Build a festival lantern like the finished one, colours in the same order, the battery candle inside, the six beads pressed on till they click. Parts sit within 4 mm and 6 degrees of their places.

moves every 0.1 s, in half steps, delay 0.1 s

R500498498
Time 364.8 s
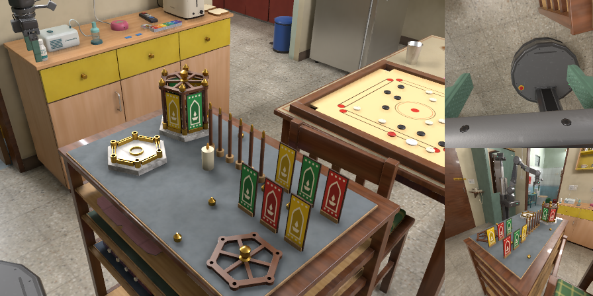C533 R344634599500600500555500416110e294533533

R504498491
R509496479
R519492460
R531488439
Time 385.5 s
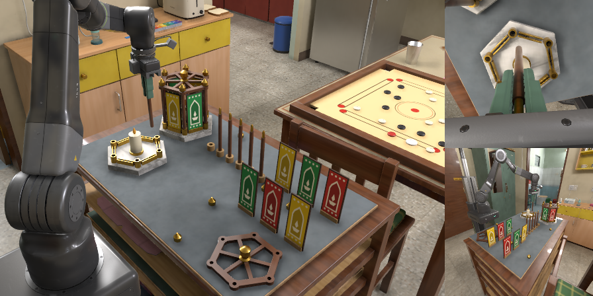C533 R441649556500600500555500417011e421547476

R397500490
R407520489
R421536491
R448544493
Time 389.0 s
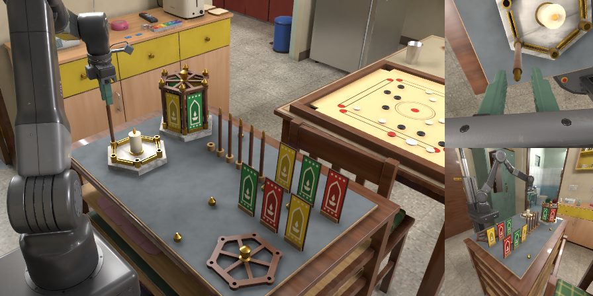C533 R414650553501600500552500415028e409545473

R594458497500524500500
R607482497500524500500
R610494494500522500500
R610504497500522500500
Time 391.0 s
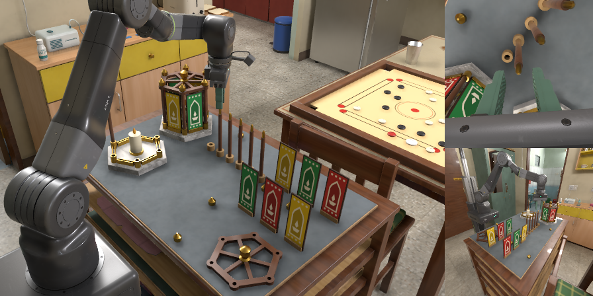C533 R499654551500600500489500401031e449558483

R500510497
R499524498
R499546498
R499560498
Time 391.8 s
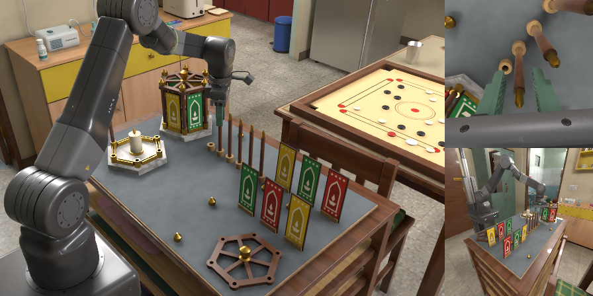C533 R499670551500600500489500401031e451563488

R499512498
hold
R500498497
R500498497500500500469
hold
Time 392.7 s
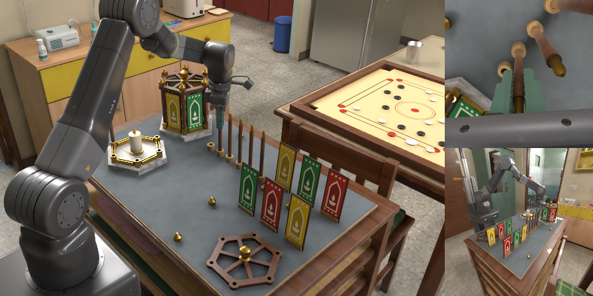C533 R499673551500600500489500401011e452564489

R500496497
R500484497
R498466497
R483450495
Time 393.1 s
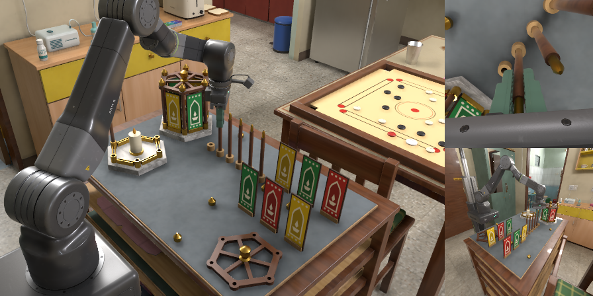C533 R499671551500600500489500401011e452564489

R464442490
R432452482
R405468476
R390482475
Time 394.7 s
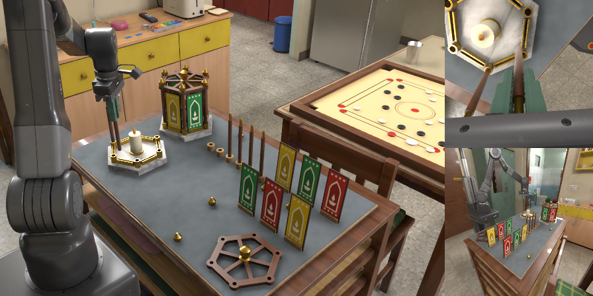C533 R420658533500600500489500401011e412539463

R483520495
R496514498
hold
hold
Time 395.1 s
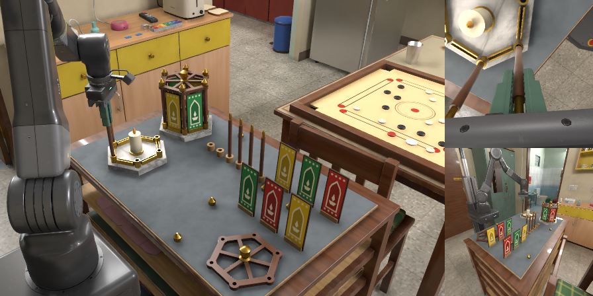C533 R416661533500600500489500401011e410540464

hold
hold
hold
R502500499
hold
R502500499
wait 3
R502500499
R502506499
R502514499
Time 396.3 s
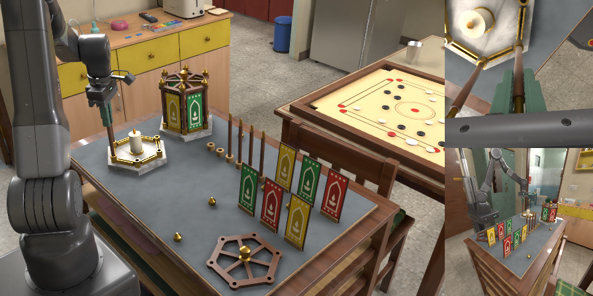C533 R417661533500600500489500401011e410540464

R500520497
R500522497
R502520499
R502518499
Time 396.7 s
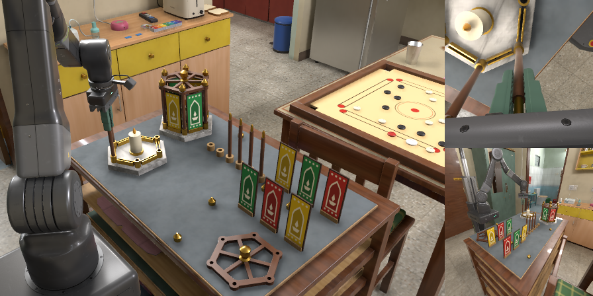C533 R417665533500600500489500401011e410542467

R500512497
hold
hold
hold
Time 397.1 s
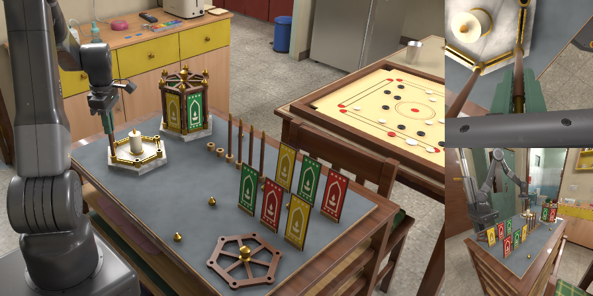C533 R417668533500600500489500401011e410542469

R502502499500500500517
hold
hold
hold
R500490497
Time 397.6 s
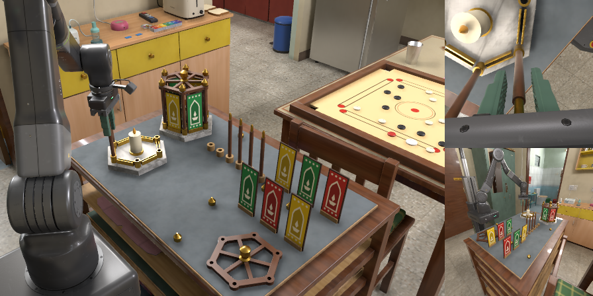C533 R417668533500600500489500401028e410543469

R500478497
R499454498
R500428497
R523424500500500500503
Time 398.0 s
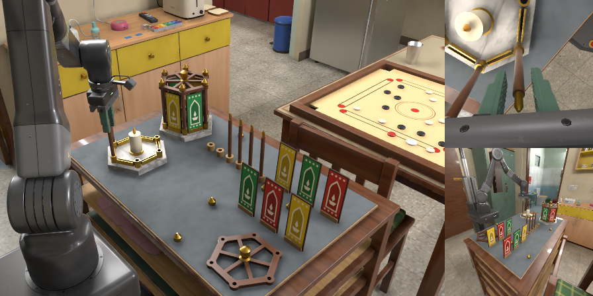C533 R417663533500600500489500401028e410541466

R559444504
R589466509
R603482510
R606492508
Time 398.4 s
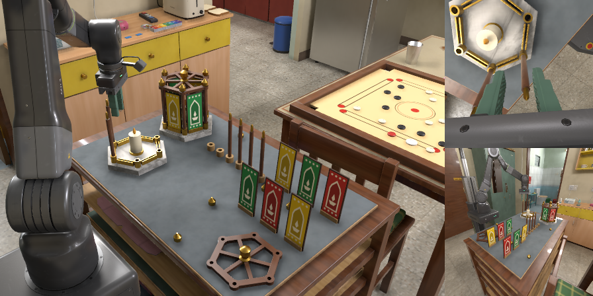C533 R428651534500600500489500401031e415538460

R607496509
R607496509
R604498509
R604500509
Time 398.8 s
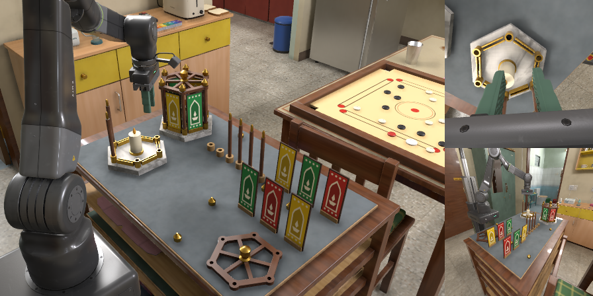C533 R451650537500600500489500401031e424540464

R606500508
R607500509
R604502509
R604504509
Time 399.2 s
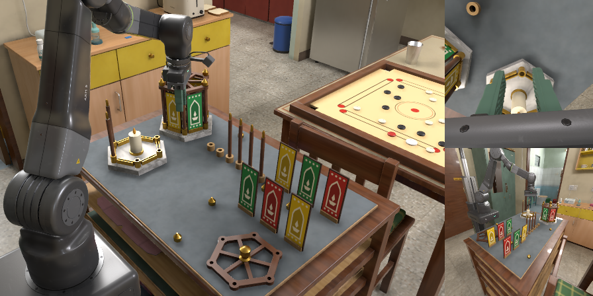C533 R474650539500600500489500401031e434544470

R604504509
R599506508
R589508506
R569510504
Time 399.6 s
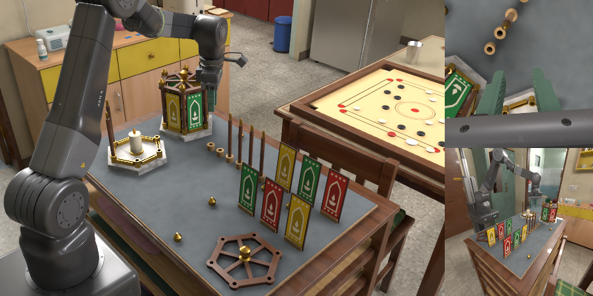C533 R496651542500600500489500401031e446551476

R545512502
R522510503
R507504499
hold
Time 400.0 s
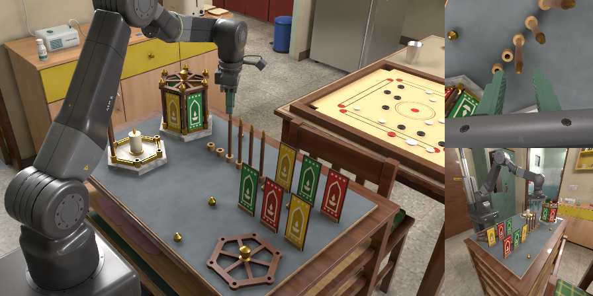C533 R507654543500600500489500401031e452556479

hold
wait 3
R498498497
hold
hold
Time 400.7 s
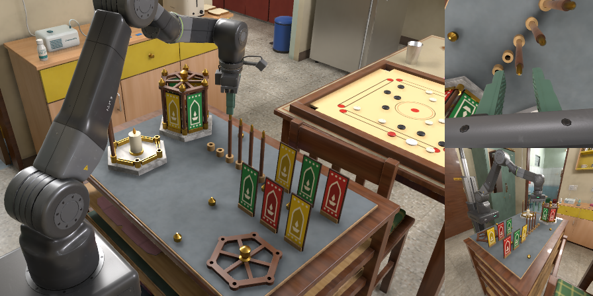C533 R507654543500600500489500401031e452556479

hold
R499510498
R499526498
R499546498
R499560498
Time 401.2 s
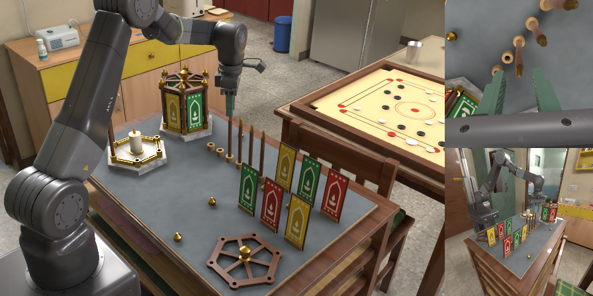C533 R507657543500600500489500401031e453557480

R499560498
R500550497
R500538497
R500526497
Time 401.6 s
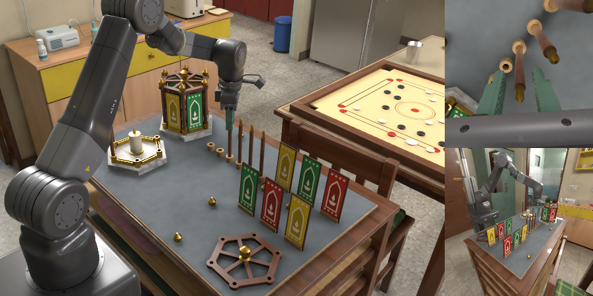C533 R507669543500600500489500401031e455561484

R498512497
hold
R499498498
R500500497500500500469
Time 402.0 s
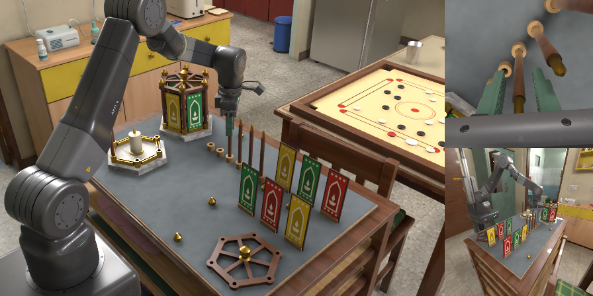C533 R507673543500600500489500401031e456563485

R500500497
hold
hold
hold
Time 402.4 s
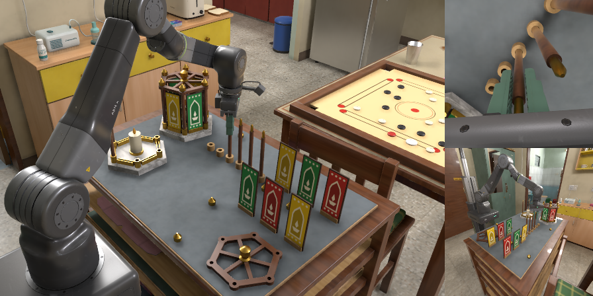C533 R507673543500600500489500401011e456563485

hold
R499496498
R499482498
R497466500
R486450501
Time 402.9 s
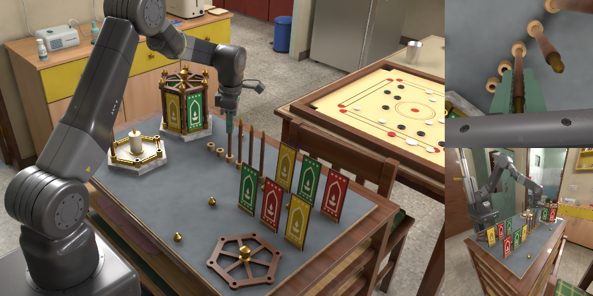C533 R507671543500600500489500401011e456562485

R468444508
R435452518
R406468526
R393480529
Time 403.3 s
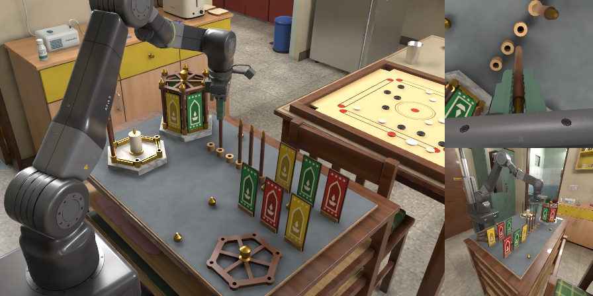C533 R500662545500600500489500401011e450557482

R392486532
R394490531
R394490531
R391490530
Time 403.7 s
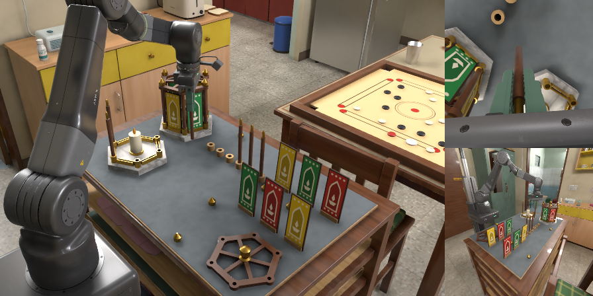C533 R474658553500600500489500401011e438553482

R391492530
R393494529
R393494529
R396496529
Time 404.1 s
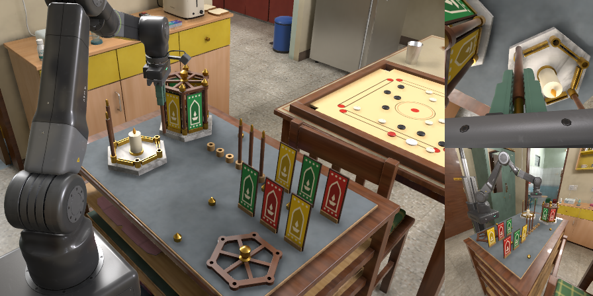C533 R450657560501600500489500401011e426552483

R400500528
R416504523
R438508516
R465516507
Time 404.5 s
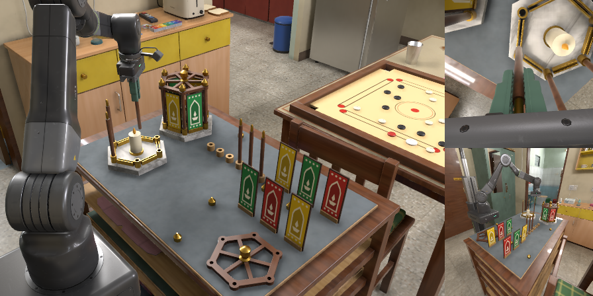C533 R430658566501600500489500401011e416554486

R484520502
R494514499
hold
hold
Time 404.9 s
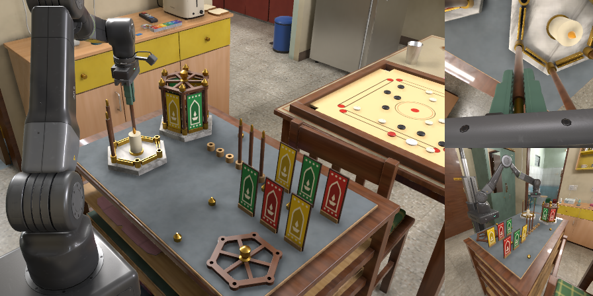C533 R427661567500600500489500401011e414556488

hold
hold
hold
R502498496
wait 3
R498498497
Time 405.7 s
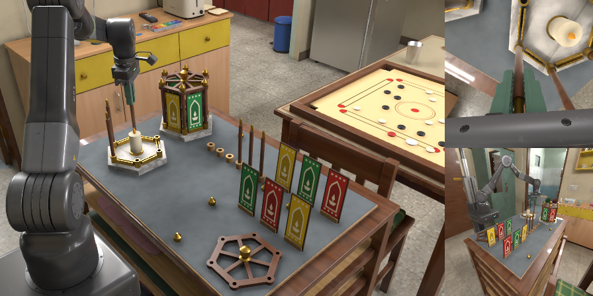C533 R427661567500600500489500401011e414556488

R498500497
R498506497
R499514496
R500518497
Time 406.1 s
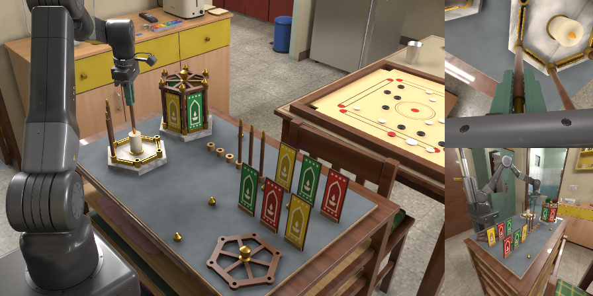C533 R427662567500600500489500401011e414556488

R500520497
R500520497
R500518497
R500510497
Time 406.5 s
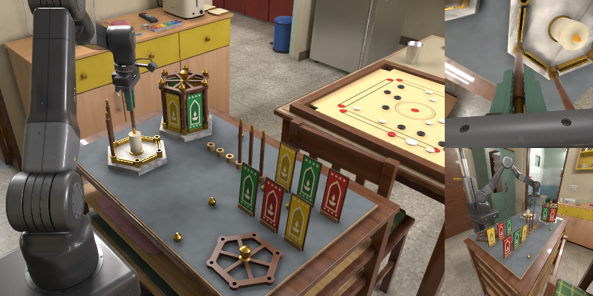C533 R427667567500600500489500401011e414557490

hold
hold
R500498497500500500517
hold
hold
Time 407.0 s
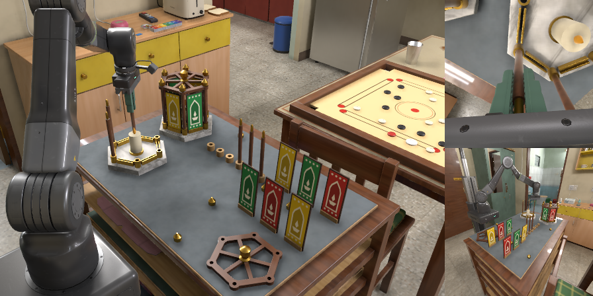C533 R427668567500600500489500401011e414558491

hold
R499496498
R499484498
R500466497
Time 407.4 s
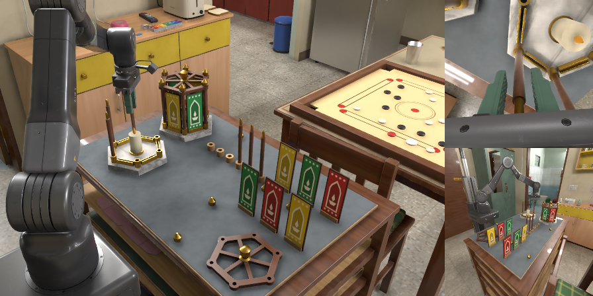C533 R427668567500600500489500401028e414558491

R500438497
R508420494500500500503
R539430482
R576456467
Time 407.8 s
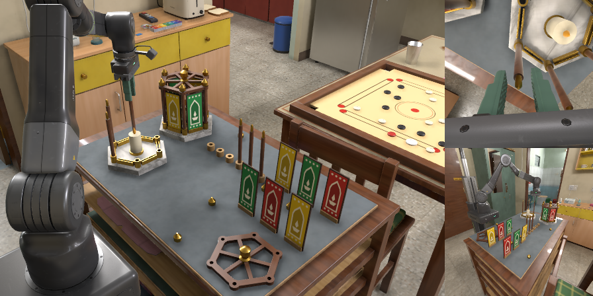C533 R428654566500600500489500401029e414554486

R597478461
R601488460
R601494460
R601494460502500499500
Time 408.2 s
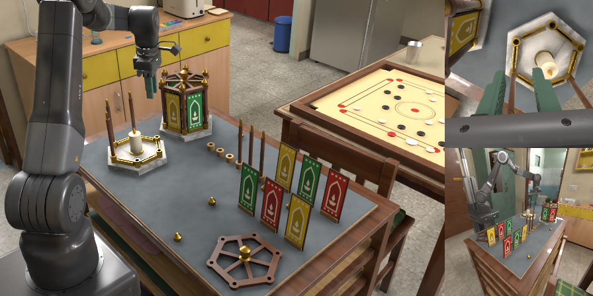C533 R449650559500600500489500401031e423550480

R601496460
R602498458
R603500459
R601500460
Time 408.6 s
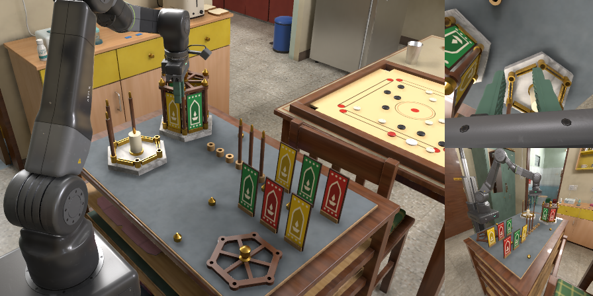C533 R471650550500600500489500401031e433549477

R601500460
R600502459
R600504459
R599504460
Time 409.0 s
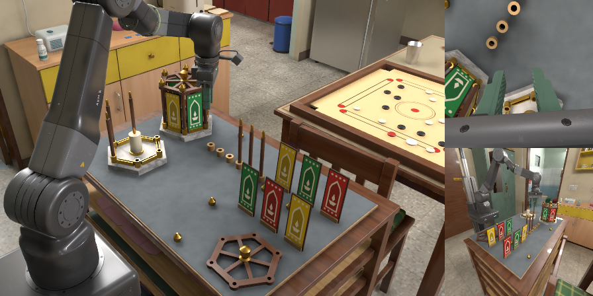C533 R493651542500600500489500401031e443550475

R591506463
R579510468
R557512478
R534512485
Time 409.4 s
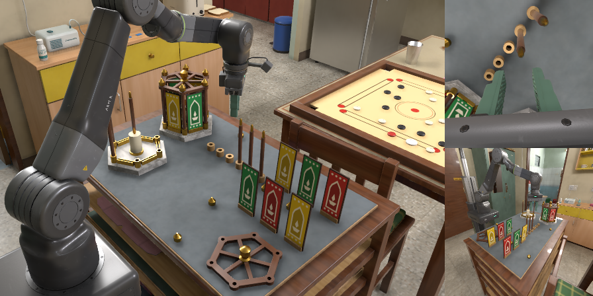C533 R512653535500600500489500401031e453553474

R514506492
hold
hold
hold
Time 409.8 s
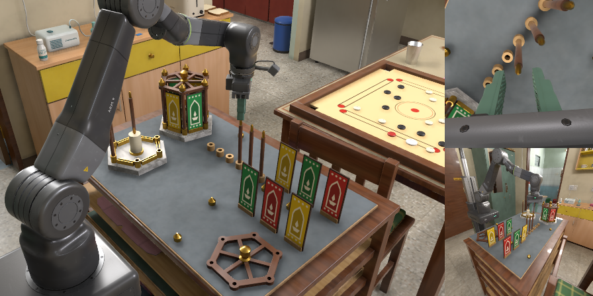C533 R515654534500600500489500401031e456554475

hold
hold
R497500500
hold
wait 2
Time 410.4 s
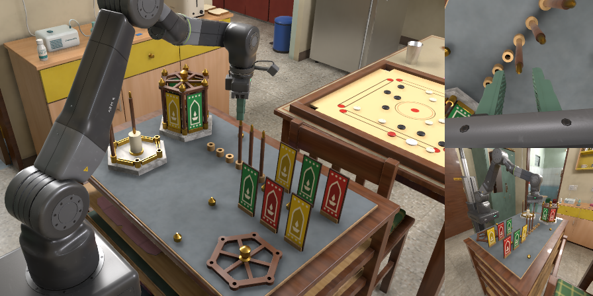C533 R515654534500600500489500401031e456555475

R499510498
R500526497
R500546497
R500560497
R500560500
